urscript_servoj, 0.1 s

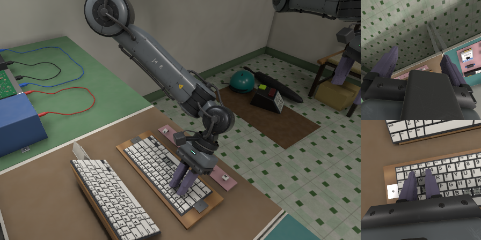R joints -3 32 -47 78 31 -79 -72, 297 -407 22, 1 -61 -79, -100 -1 0, 21. L joints 14 -8 -29 91 19 -104 63, 462 9 248, 1 -10 -100, 77 -63 7, 94. Torso joints 674. Base. Camera 595 -657 569, -59 50 -63, 63 77 2
servoj([-0.0493, 0.5652, -0.8157, 1.3654, 0.5383, -1.3782, -1.2604]) # right
rq_move(197) # right
servoj([0.2367, -0.1362, -0.5140, 1.5879, 0.3304, -1.8166, 1.0962]) # left
rq_move(0) # left
set_torso([0.674])
set_base([0.000, 0.000, 0.0000])

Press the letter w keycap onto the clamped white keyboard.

servoj([-0.0520, 0.5773, -0.8180, 1.3880, 0.5425, -1.3926, -1.2621]) # right
rq_move(254) # right
